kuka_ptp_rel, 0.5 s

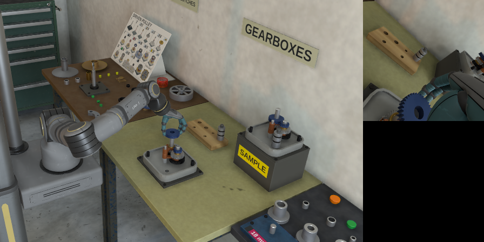R joints 97 74 107 125 -92 67 46, 445 -124 138, -1 0 -100, 98 -19 -1, 47, tips 13 8 105, 20 67 105, 5 68 105. Torso joints 538. Base. Camera -259 -1198 947, 49 71 -51, 84 -54 6

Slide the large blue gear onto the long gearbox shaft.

PTP_REL {A1 0.17, A2 1.57, A3 -5.67, A4 2.74, A5 -5.76, A6 -3.46, A7 2.79}
GRIP(32.6)
